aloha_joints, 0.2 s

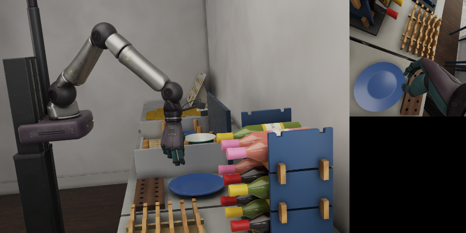R joints 34 52 2 77 -13 50 81, 534 -310 154, 13 45 -88, -25 -85 -47, 22, tips 15 29 124, 24 65 125, 6 65 125, -10 40 66, -21 39 59. Torso joints 735. Base. Camera 494 -1586 556, 2 98 -19, 100 -4 -8
[0.598, 0.900, 0.026, 1.337, -0.225, 0.869, 1.419, 0.23, 0.015, 0.029, 0.124, 0.024, 0.065, 0.125, 0.006, 0.065, 0.125, -0.010, 0.040, 0.066, -0.021, 0.039, 0.059, 0.735, 0.000, 0.000, 0.000]

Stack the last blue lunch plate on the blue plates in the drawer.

[0.619, 1.006, -0.005, 1.265, -0.160, 0.863, 1.541, 0.22, 0.015, 0.029, 0.124, 0.024, 0.065, 0.125, 0.006, 0.065, 0.125, -0.010, 0.040, 0.065, -0.021, 0.039, 0.059, 0.734, 0.000, 0.000, 0.000]
